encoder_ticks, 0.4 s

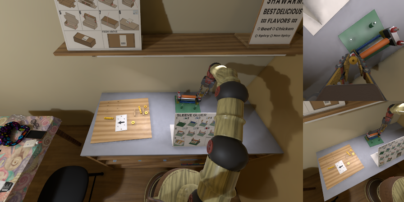R joints 6 49 16 51 0 64 -163, 814 -86 162, 0 0 -100, 39 92 0, 27. Torso joints 268. Base. Camera 57 207 932, 60 14 -79, 22 -98 0
2121,2602,2226,2630,2049,2777,192,27,268,0,0,2048

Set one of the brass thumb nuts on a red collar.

2120,2607,2232,2632,2048,2762,192,0,268,0,0,2048
